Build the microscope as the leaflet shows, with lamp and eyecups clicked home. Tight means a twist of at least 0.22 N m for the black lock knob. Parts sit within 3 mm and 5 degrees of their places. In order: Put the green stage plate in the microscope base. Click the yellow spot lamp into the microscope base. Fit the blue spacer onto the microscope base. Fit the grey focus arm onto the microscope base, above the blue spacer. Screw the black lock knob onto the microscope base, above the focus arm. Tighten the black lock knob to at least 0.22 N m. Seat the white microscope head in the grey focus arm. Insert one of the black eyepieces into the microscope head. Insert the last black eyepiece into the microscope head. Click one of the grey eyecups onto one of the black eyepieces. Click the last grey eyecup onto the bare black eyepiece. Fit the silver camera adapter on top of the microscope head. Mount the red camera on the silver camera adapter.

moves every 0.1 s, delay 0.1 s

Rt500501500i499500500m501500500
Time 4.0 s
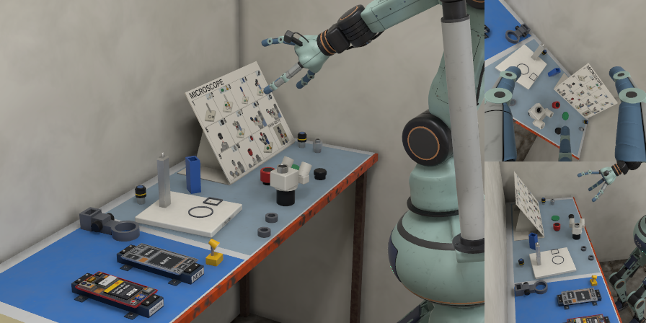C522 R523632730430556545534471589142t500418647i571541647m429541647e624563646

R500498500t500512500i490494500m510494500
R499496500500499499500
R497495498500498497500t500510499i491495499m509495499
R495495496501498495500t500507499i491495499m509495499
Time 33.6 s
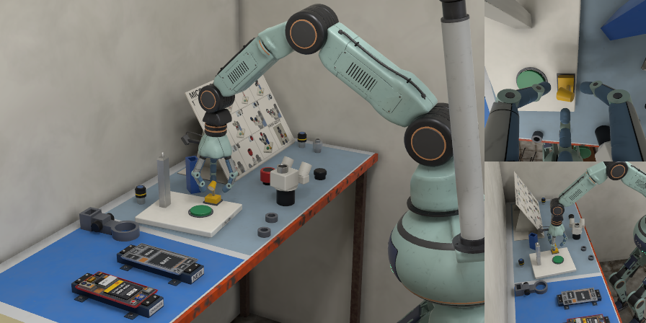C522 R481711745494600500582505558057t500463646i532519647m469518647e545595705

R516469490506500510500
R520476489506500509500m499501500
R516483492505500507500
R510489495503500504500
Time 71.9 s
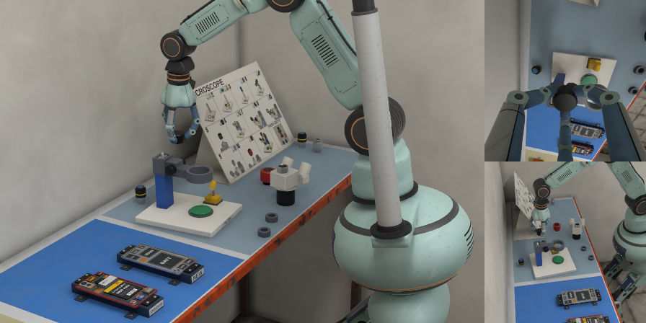C522 R453678745496600504571505430032t500477646i520511646m478513646e525578709

R484504488498493499500t500511496i487493494m515491494
R493507495498497500500
R499505498
R500503500m515492493
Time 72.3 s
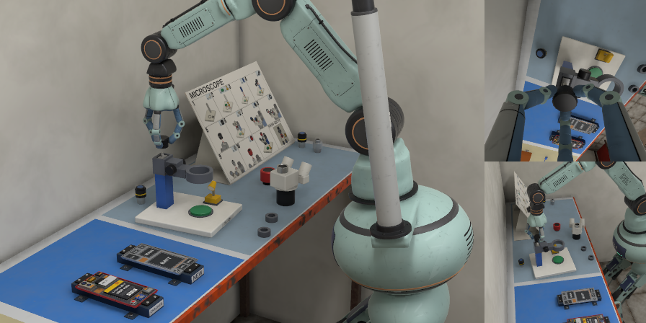C522 R447680740498600500577501437032t500477646i520511646m477513647e521581710

R500501500500500500500
hold
R500500500
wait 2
R500501501500500499500
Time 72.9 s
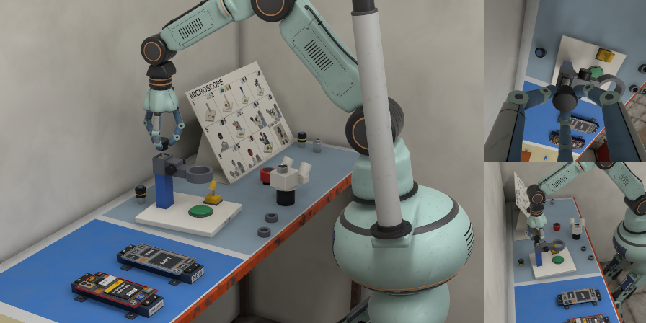C522 R447681740498600500577501437032t500477646i520511646m478513646e521581710

R500502503
R500503504499500498500
R500504503
R500505501
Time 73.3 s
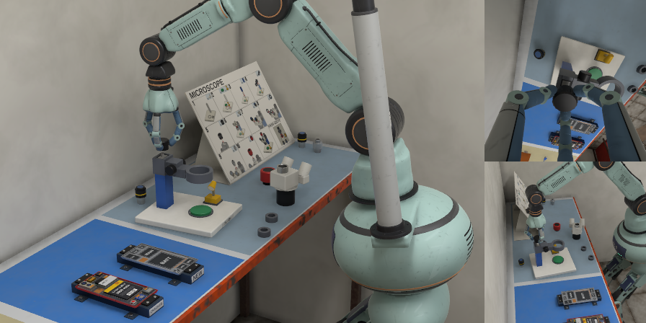C522 R447682741501600499577499437032t500477646i520511646m478513646e519583711

R500505500
R500505499
R500505500
R500504500
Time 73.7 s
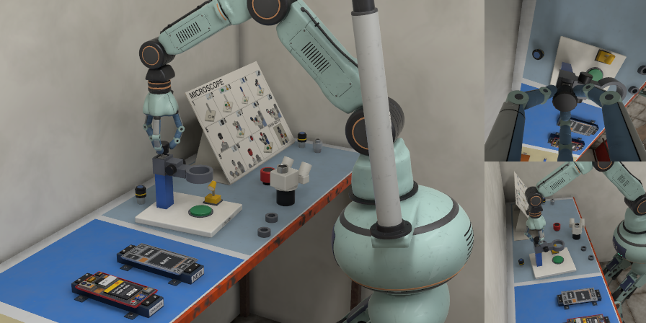C522 R447684741501600499577499437032t500477646i520511646m478513646e519583711

R500505500
R500505500
R500503500
Rt500513495i485493493m517491492
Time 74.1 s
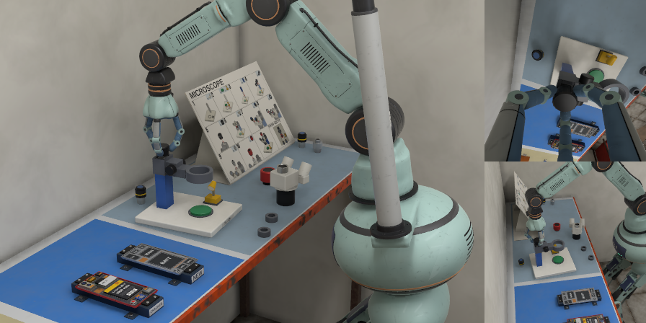C522 R447686741500600500577499437032t500477646i520511646m478513646e518584711

Rt500514494i483492492m519489491
Rt500516493i481490490m521488490
Rt500517492i479489489m522487488
R501502499500511500500t500525487i469483480m532481479
R501502499500528500500t500530483i464481474m537479473
R500502500500542499500i464481473
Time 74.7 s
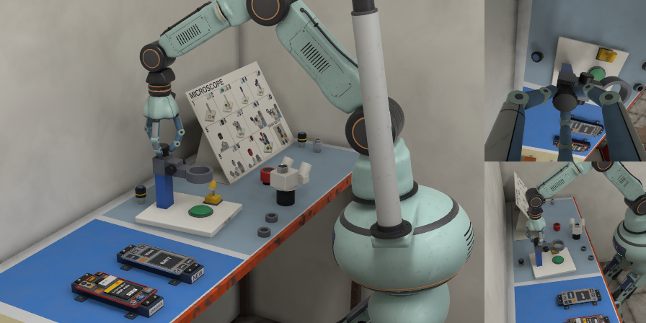C522 R447686741500600500563500423031t500477646i519511646m478513646e518584711

R500502500500550499500
R500502499500555500500t500529483m536478473
R500502499500555500500
R500502500500556500500
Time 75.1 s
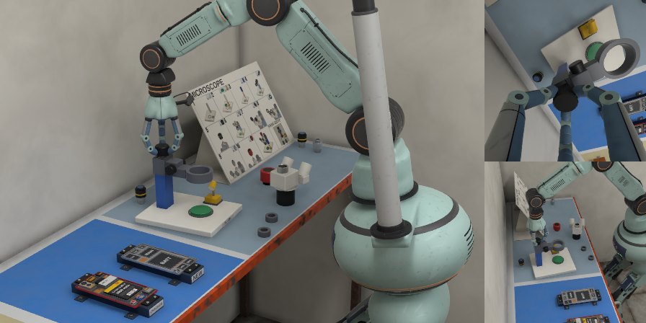C522 R447686741500600500490500401030t500478646i520511646m479514646e518584711

R499502500500555500500
R499501500499556500500
R499501501499555500500
R499502501500556500500
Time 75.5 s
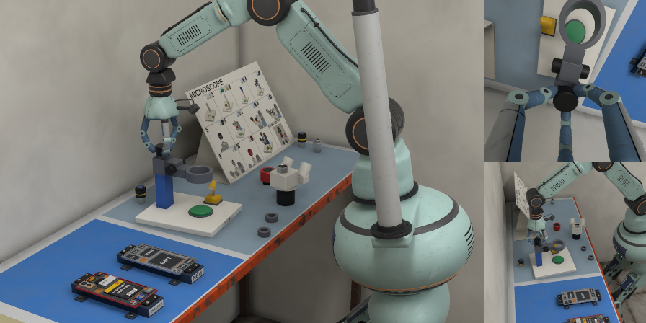C522 R447686741500600499419500441030t500478645i520511646m479514646e518584711

R499502501500555500500
R499501502500555500500
R499502502500556499500
R499502502500555500500
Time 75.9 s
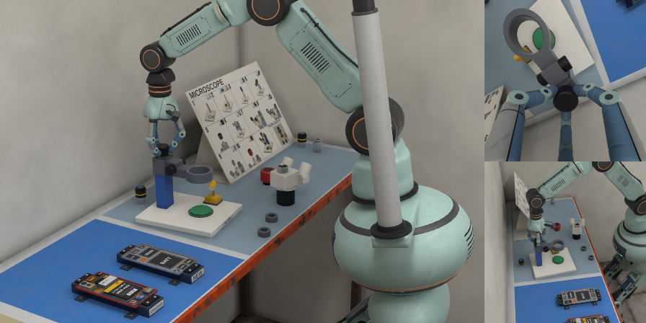C522 R447686741501600500402501519030t500478645i520511646m479514646e518584711

R500501502500556500500i463482473
R500502502500556500500
R500502503500556500500
R501501503500557500500
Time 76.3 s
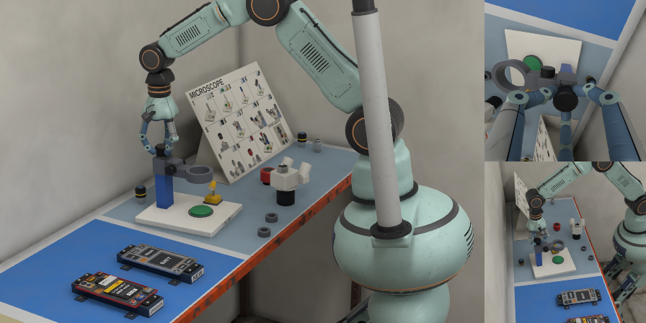C522 R447686741500600500449500586030t500478646i520511646m479514646e518584711

R501502503500556500500
R501502502500555499500
R502502502500555499500
R502502502500555500500
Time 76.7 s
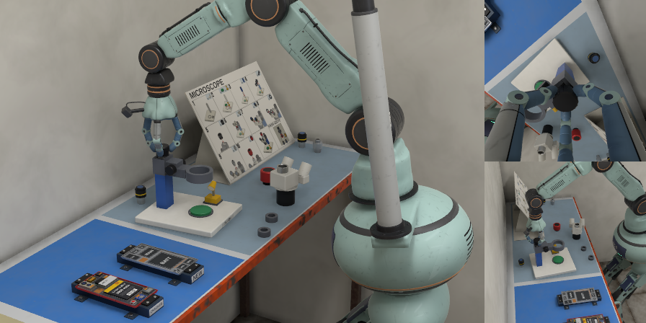C522 R446686741501600500528500596030t500478646i520511646m479513646e518584711

R502502502500556500500
R502502502500556499500i462483473m535478474
R502502501500556499500
R503502501500549500500
